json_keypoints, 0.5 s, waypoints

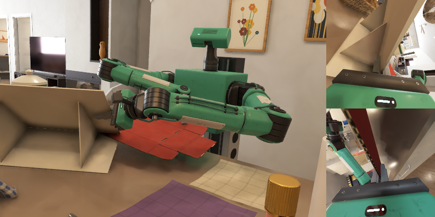R 397 138 1013, 63 65 -42, -39 -20 -90, 3. L 770 102 1088, 30 -91 -30, -46 -41 78, 3. Base. Camera 1220 814 1286, -70 -68 -20, -70 71 6
{"right": {"points": [321.3, 60.1, 1063.0, 401.8, 140.4, 1023.0, 392.9, 135.7, 1002.4]}, "left": {"points": [734.5, 210.5, 1123.8, 764.9, 97.0, 1096.7, 775.5, 106.5, 1078.7]}, "base": [0.0, 0.0, 0.000]}

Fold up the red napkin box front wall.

{"right": {"points": [321.1, 60.0, 1063.1, 400.6, 140.3, 1021.5, 392.7, 136.1, 1003.3]}, "left": {"points": [736.1, 209.8, 1123.8, 768.0, 97.2, 1095.4, 777.1, 105.5, 1079.7]}, "base": [0.1, -0.1, 0.000]}
